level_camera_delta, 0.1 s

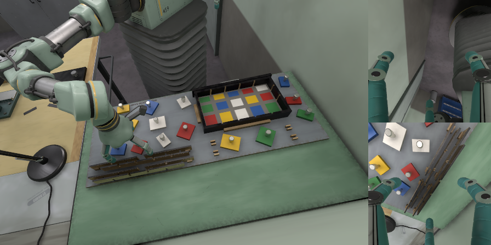R -225 495 223, 0 100 0, 16 0 -99, 120, tips 0 -68 147, 59 34 147, -59 34 147. L 139 326 816, 16 91 37, -56 39 -73, 142, tips 0 82 147, 71 -41 147, -71 -41 147. Base. Camera 679, -9 85 52, 99 11 0

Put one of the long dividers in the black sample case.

R500506500500500500485t500505500i491495500m509495500 L500500500 B500500500
